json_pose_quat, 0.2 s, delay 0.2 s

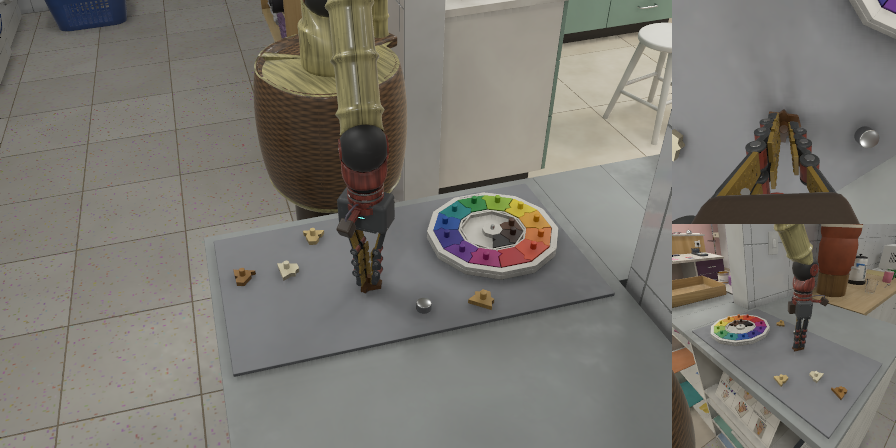R 548 -298 41, 0 1 -100, 86 50 0, 11. Base. Camera 1355 -893 922, -67 44 -60, 58 81 -6
{"arm": {"position": [0.548, -0.298, 0.041], "rotation": [0.001, -0.499, -0.867, -0.003], "gripper": 0.011}, "base": [0.000, 0.000, 0.000]}

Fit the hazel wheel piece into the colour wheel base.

{"arm": {"position": [0.548, -0.296, 0.041], "gripper": 0.006}}
